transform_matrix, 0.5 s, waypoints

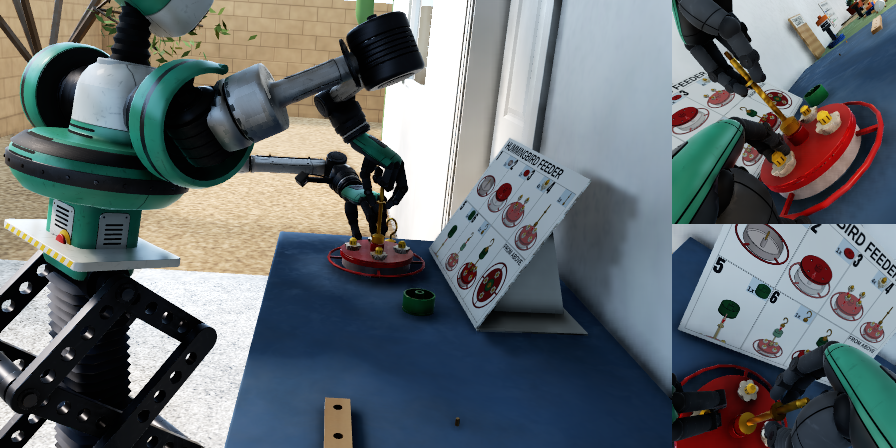R 476 -234 142, -1 -2 -100, 50 -86 2, 19, tips 15 28 123, 24 63 125, 7 63 125, -10 43 56, -22 41 51. L 520 -169 37, -14 -49 -86, 26 82 -51, 63, tips 15 -11 124, 24 -89 125, 6 -90 125, -10 -43 56, -22 -42 50. Base. Camera -546 -1076 463, 70 66 -27, 70 -71 7
right matrix: 0.865 0.502 -0.006 0.476 0.502 -0.864 -0.025 -0.234 -0.018 0.018 -1.000 0.142; gripper: 0.019; thumb: 0.015 0.028 0.123; index: 0.024 0.063 0.125; middle: 0.007 0.063 0.125; ring: -0.010 0.043 0.056; little: -0.022 0.041 0.051
left matrix: -0.956 0.256 -0.141 0.520 0.292 0.820 -0.493 -0.169 -0.011 -0.513 -0.858 0.037; gripper: 0.063; thumb: 0.015 -0.011 0.124; index: 0.024 -0.089 0.125; middle: 0.006 -0.090 0.125; ring: -0.010 -0.043 0.056; little: -0.022 -0.042 0.050
base: 0.000 0.000 0.000

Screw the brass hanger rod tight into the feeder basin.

right matrix: -0.088 0.996 0.011 0.476 0.996 0.088 0.001 -0.234 0.000 0.011 -1.000 0.143; gripper: 0.021; thumb: 0.015 0.029 0.124; index: 0.024 0.064 0.125; middle: 0.007 0.065 0.126; ring: -0.010 0.039 0.064; little: -0.021 0.039 0.058
left matrix: -0.957 0.254 -0.143 0.520 0.291 0.825 -0.485 -0.169 -0.005 -0.505 -0.863 0.030; gripper: 0.049; thumb: 0.016 -0.020 0.124; index: 0.022 -0.079 0.126; middle: 0.007 -0.080 0.124; ring: -0.010 -0.042 0.056; little: -0.021 -0.041 0.051
